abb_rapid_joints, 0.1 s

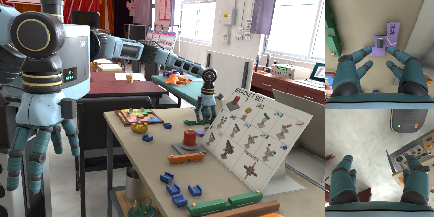R joints 45 128 -42 139 -66 77 109, 269 -390 256, 0 0 -100, 0 100 0, 112, tips 19 -66 131, 19 66 131, -19 66 131, -19 -66 131. L joints 80 60 -97 60 -87 73 -55, 520 495 75, 0 0 -100, 59 -81 0, 32, tips 19 24 131, 19 -24 131, -19 -23 131, -19 23 131. Torso joints 724. Base. Camera 535 -786 503, -16 94 -29, 98 19 6
T_ROB_R: MoveAbsJ [45.1,127.9,-42.4,138.7,-65.9,76.9,109.1], vmax, fine, tool0;
T_ROB_R: g_MoveTo 111.7;
T_ROB_R: Set_thumb [18.6,-65.8,131.2];
T_ROB_R: Set_index [18.6,65.7,131.2];
T_ROB_R: Set_middle [-18.6,65.7,131.2];
T_ROB_R: Set_ring [-18.6,-65.7,131.2];
T_ROB_L: MoveAbsJ [79.6,60.5,-97.0,59.7,-86.5,73.3,-54.6], vmax, fine, tool0;
T_ROB_L: g_MoveTo 31.5;
T_ROB_L: Set_thumb [18.9,23.8,131.1];
T_ROB_L: Set_index [18.6,-23.9,131.1];
T_ROB_L: Set_middle [-18.6,-23.2,130.9];
T_ROB_L: Set_ring [-18.6,23.1,130.8];
Set_torso [723.9];
Set_base [0.0,0.0,0.0];

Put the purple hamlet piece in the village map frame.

T_ROB_L: MoveAbsJ [79.3,60.3,-97.1,59.4,-86.4,72.9,-54.7], vmax, fine, tool0;
T_ROB_L: g_MoveTo 31.3;
T_ROB_L: Set_thumb [18.8,24.2,131.1];
T_ROB_L: Set_index [18.6,-23.6,131.0];
T_ROB_L: Set_middle [-18.6,-22.9,131.0];
T_ROB_L: Set_ring [-18.6,23.3,130.8];
